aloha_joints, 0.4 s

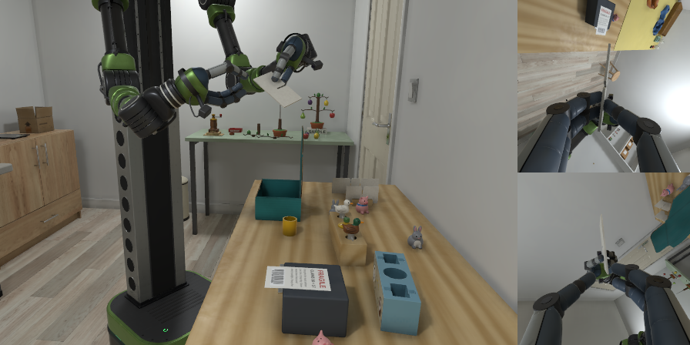R joints 21 17 70 127 -71 121, 647 -199 417, 29 95 7, -57 24 -78, 22, tips 0 -20 145, 12 19 147, -12 19 147. L joints -13 25 86 72 -51 139, 674 -104 427, 17 -79 -59, 56 -42 72, 0, tips 0 6 145, 12 -8 146, -12 -8 146. Torso joints 803. Base. Camera 1280 -813 423, -66 71 -24, 73 68 1
[-0.227, 0.436, 1.508, 1.259, -0.887, 2.430, 0.00, 0.000, 0.006, 0.145, 0.012, -0.008, 0.146, -0.012, -0.008, 0.146, 0.363, 0.304, 1.227, 2.223, -1.238, 2.118, 0.17, 0.000, -0.020, 0.145, 0.012, 0.019, 0.147, -0.012, 0.019, 0.147, 0.803, 0.000, 0.000, 0.000]

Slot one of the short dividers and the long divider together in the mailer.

[-0.232, 0.437, 1.509, 1.271, -0.879, 2.433, 0.00, 0.000, -0.012, 0.135, 0.012, 0.006, 0.139, -0.012, 0.006, 0.139, 0.363, 0.304, 1.227, 2.223, -1.238, 2.118, 0.17, 0.000, -0.020, 0.145, 0.012, 0.019, 0.147, -0.012, 0.019, 0.147, 0.803, 0.000, 0.000, 0.000]
